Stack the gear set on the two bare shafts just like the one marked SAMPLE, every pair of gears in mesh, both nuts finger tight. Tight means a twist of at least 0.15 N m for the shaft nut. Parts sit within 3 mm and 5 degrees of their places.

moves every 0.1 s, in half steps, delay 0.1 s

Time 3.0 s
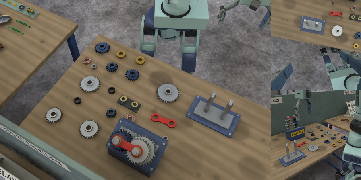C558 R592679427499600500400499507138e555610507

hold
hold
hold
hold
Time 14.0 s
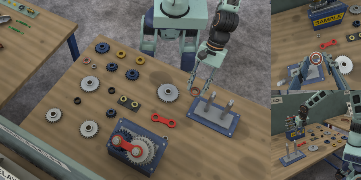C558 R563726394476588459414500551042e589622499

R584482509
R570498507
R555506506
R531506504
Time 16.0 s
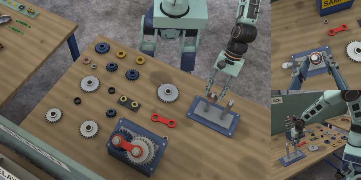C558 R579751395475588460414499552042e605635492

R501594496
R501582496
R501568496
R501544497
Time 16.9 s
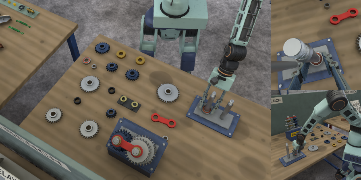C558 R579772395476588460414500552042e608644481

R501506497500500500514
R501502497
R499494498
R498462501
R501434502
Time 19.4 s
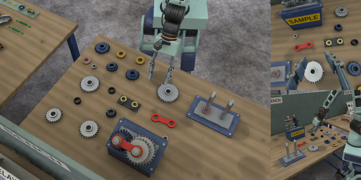C558 R521741416482588457408500539060e554612499

R467510516
R465508516500498500500
R467508516
R467508516500498500500
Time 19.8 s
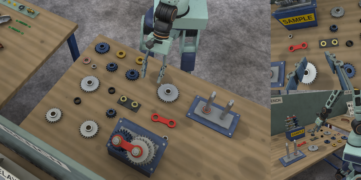C558 R514743419483588457407500537060e547612499

R469508515
R471508514500498500500
R474508515
R472508516500498500500
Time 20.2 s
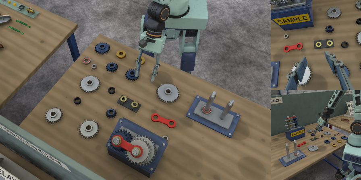C558 R507745423483588456407500536060e539612501

R472508516
R468508517500498500500
R465510521
R464510523500498500500
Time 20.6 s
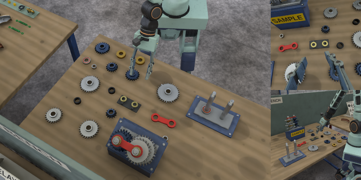C558 R501747426484588456406500534060e533612502

R462510524500498500500
R461510522500498500500
R450514532500496500500
R433518544500494500500
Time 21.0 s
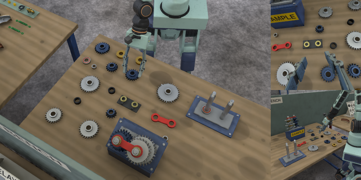C558 R493749431485588456406500533060e523614507

R422522555500494500500
R419524560500494500500
R420524562500494500500
R417524567501494502500
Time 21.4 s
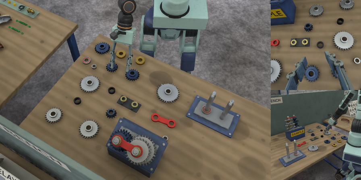C558 R478753442487588455404500528060e508618517

R417526567501494502500
R420524564500496500500
R420524564500496500500
R417524565501494502500
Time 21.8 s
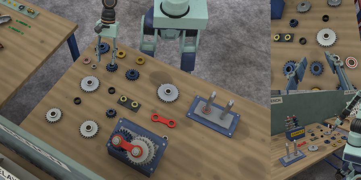C558 R460759456490588454403501523060e497626530

R421524559501494502500
R427522551
R436520541
R447516531
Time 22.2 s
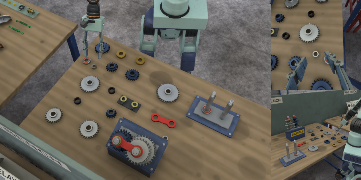C558 R441765470491588454402500519060e488636541

R465510521
R484504510
hold
hold
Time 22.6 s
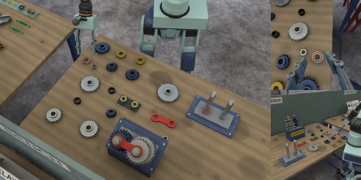C558 R435767474491588454402500519060e486638542

R498510494500490500500e489508491
R497520491500480500500e477522493
R492526490500476500500e472530499
R495526493500480500500e473532501
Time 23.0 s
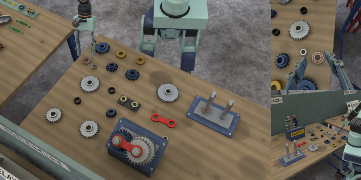C558 R435769473494588453401500512060e484640541

R498528494500488500500e477528502
R499532498
R498526501
R498514501
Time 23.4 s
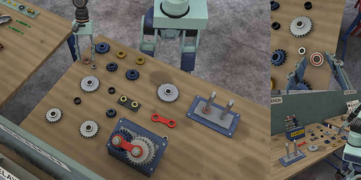C558 R434776472499588453400500502060e478648542

R500504500
hold
hold
R500500500500500500473
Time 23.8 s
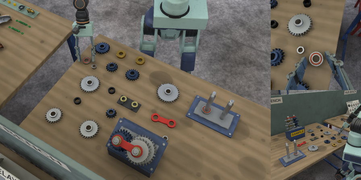C558 R434777472499588453400500502060e477648542

hold
hold
hold
hold
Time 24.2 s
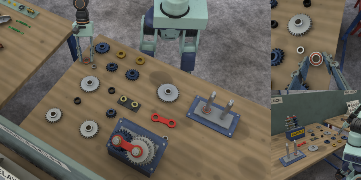C558 R434777472499588453400500502044e477648542

hold
hold
hold
R514478491
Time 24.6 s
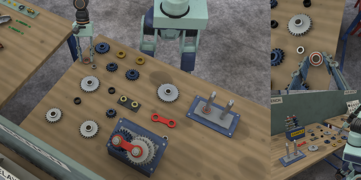C558 R434777472499588453400500502043e477648542

R530458477500502500500
R552456461502506499500
R570462446500508500500
R580468438500508500500
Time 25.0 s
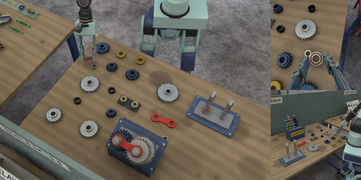C558 R442769466497588453400500505043e484638537

R583470440499508498500
R581470440499508498500
R583470440499508498500
R582472438500508500500
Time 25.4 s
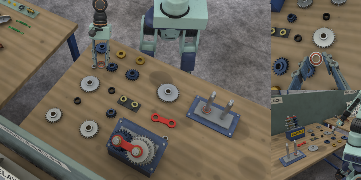C558 R458763454495588453401500511043e491630529

R582472438500508500500
R583470440499508498500
R583470441499508498500
R582470444500508500500
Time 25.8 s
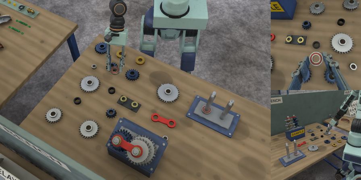C558 R478756439491588454402500519043e505620514

R583472446500508500500
R575474455497506499500
R565478463497504499500
R557482468499504498500
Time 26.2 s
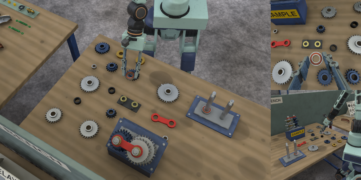C558 R495750428488588454403500525043e521615505

R547484471499504498500
R538486476500504500500
R534488482
R534488482500502500500
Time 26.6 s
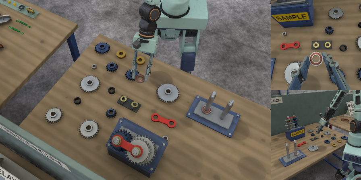C558 R505747422487588455404500527043e532613501

R534488482500504500500
R534488482500504500500
R536488481
R535490486500502500500
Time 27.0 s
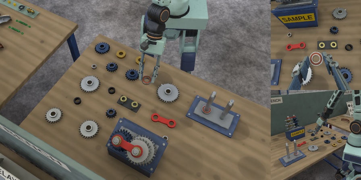C558 R511745419486588455405500530043e539612499

R535490486500504500500
R535488484500504500500
R536488483e525500500
R542488481500504500500e524500502
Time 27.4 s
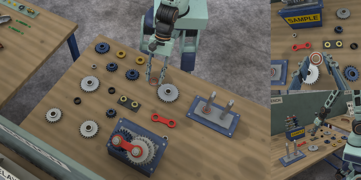C558 R520742415485588456405500532043e549612498

R548484479
R552482478500506500500
R562480477500506500500
R581476470500508500500e537502504
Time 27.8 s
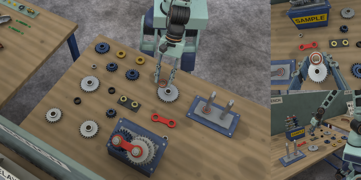C558 R528739411483588456406500535043e554612499

R596472465500508500500e540504501
R596472467499508498500
R597472469499508498500
R595472469499508498500
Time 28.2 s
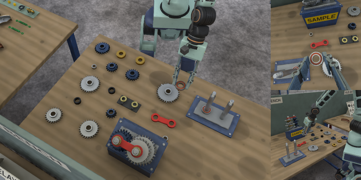C558 R548733404480588457409499541043e563613499

R596472467499508498500
R598470466500508500500
R598474466500508500500
R596480467500508500500
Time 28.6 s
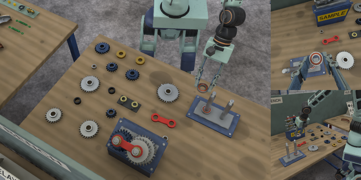C558 R571726396477588459412499548043e576617497

R592492466499508498500
R577508467
R564520470
R548526475
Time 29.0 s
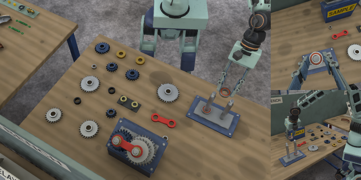C558 R588725389475589460415499552043e585622492

R533520484
R514510493
hold
hold
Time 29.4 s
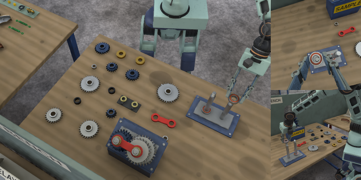C558 R596729385476588460414500552043e591626488

hold
R500510500
R500522500
R500528500
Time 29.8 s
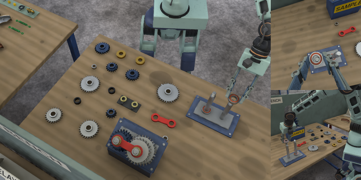C558 R596730385476588460414500551043e591627488

R500526500
R500524500
R500528500
R500540500
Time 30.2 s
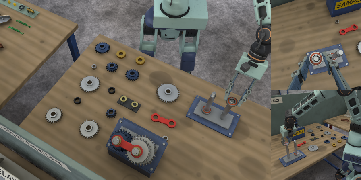C558 R596737385476588460414500551043e594629486

R501552502
R500570500
R499584498
R500592500
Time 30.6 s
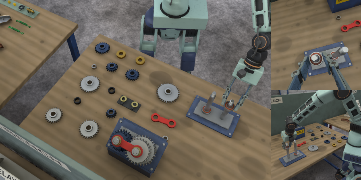C558 R596747385476588460414500551043e598633483

R500588500
R500576500
R500560500
R499538498
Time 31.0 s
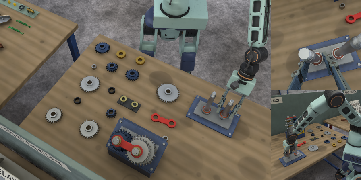C558 R596766385476588460414500551043e604643477

R500518500
R500506500
hold
hold
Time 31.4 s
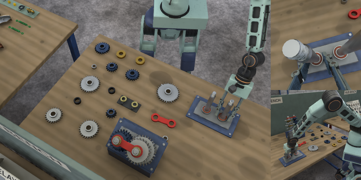C558 R596772385476588460414500551043e606647475

R500500500500500500515
R500494500500500500513
R500468500
R500438500
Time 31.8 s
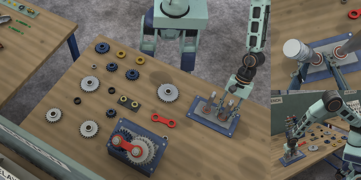C558 R596771385476588460414500551055e606645476

R500412500
R500400500
R500396500
R498396501500500500494
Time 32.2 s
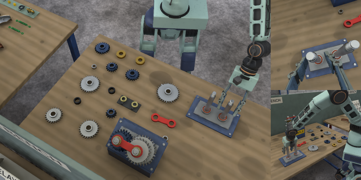C558 R596751385476588459414501551056e598634483

R488398502
R473406503
R443434507506500498500
R414468515509500497500
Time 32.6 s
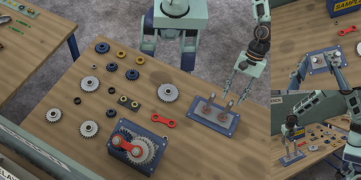C558 R592730386477588459414501551050e587624489

R398492516509502495500
R396502519509500495500
R397510521508500497500
R398514523508500497500
